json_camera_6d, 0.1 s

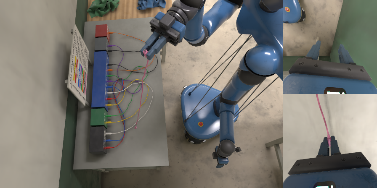R 17 -120 649, -62 77 -16, 77 57 -29, 11. L 453 395 1325, 7 56 83, 2 83 -56, 60. Base. Camera 2343, -6 -38 -92
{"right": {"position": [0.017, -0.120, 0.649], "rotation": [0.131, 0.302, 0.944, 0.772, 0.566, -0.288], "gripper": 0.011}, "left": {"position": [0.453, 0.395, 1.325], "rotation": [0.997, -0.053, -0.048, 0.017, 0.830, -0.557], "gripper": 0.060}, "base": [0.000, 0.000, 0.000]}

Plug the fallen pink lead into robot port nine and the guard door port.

{"right": {"position": [0.013, -0.117, 0.649], "rotation": [0.130, 0.302, 0.944, 0.772, 0.567, -0.288], "gripper": 0.000}, "left": {"position": [0.453, 0.395, 1.325], "rotation": [0.997, -0.053, -0.048, 0.017, 0.830, -0.557], "gripper": 0.060}, "base": [0.000, 0.000, 0.000]}
